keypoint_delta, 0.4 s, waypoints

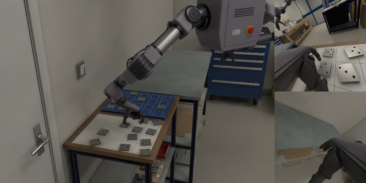R 634 613 1914, 0 100 0, -47 0 88, 96, tips 15 -12 123, 26 105 124, 5 106 125, -16 106 122, -40 102 103. L -34 767 1331, 3 99 -15, -95 -2 -32, 37, tips 15 -10 115, 24 -82 116, 5 -43 74, -11 -40 66, -27 -38 60. Base. Camera 809, -1 40 92, 100 2 0

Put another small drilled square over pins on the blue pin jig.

R500500500500500500501500500 L496510434485499509499500488t500500500i500500500m500500500r500500500l500500500
